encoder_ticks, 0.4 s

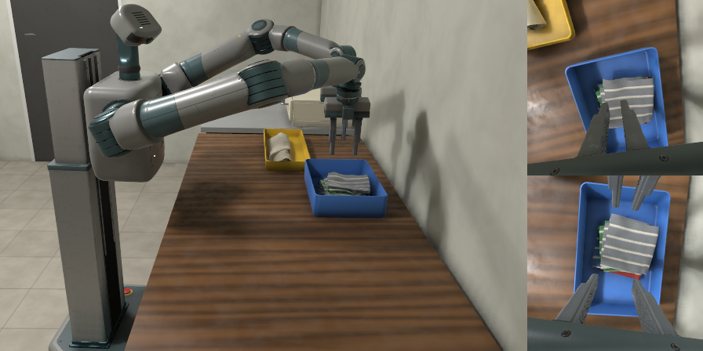R joints 113 15 -107 70 -61 80 -38, 712 -34 183, 3 16 -99, 100 -2 3, 58. L joints 120 18 -120 72 126 -77 -47, 713 104 184, 3 -9 -100, 100 -3 3, 20. Torso joints 567. Base. Camera 494 -1491 676, -2 93 -37, 100 3 2
3338,2217,827,2844,1351,2954,1611,58,3413,2248,684,2871,3477,1173,1510,20,567,0,0,2048

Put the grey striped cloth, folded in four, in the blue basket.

3410,2331,837,3048,1361,2952,1698,90,3503,2342,684,3059,3479,1185,1587,76,567,0,0,2048
